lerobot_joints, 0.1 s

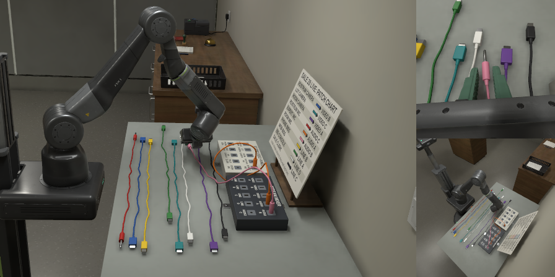R joints -15 50 87 65 60 51, 482 266 894, -15 77 -62, 98 18 0, 22. Torso joints 475. Base. Camera 369 -1478 1664, 9 91 -39, 100 -8 6
{"j1.pos": -15.0, "j2.pos": 50.0, "j3.pos": 87.3, "j4.pos": 64.5, "j5.pos": 60.4, "j6.pos": 51.1, "grip.pos": 20, "t1.pos": 475.4, "forward.pos": 0.0, "left.pos": 0.0, "turn_left.pos": 0.0}

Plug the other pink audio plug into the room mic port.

{"j1.pos": -16.1, "j2.pos": 51.6, "j3.pos": 87.2, "j4.pos": 66.0, "j5.pos": 59.1, "j6.pos": 49.9, "grip.pos": 20, "t1.pos": 475.4, "forward.pos": -0.1, "left.pos": 0.0, "turn_left.pos": 0.0}
